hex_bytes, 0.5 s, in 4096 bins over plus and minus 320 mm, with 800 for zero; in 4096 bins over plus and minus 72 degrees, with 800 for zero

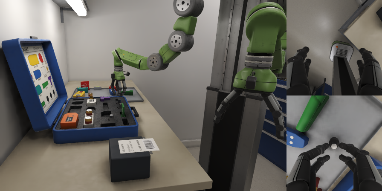R -157 329 1281, 0 100 0, 67 0 -74, 25, tips 19 -21 147, 18 20 147, -18 20 147, -18 -21 147. L 284 199 486, 0 100 0, -80 0 59, 126, tips 18 74 147, 18 -74 147, -18 -74 147, -18 74 147. Base. Camera 1225, 1 26 97, 100 -3 0

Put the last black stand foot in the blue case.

7FE80281A800800800D8180081F8028007DE7FF8007DE7FF8008247FE800800800800800800000800800800800800800800800800800800800800800800
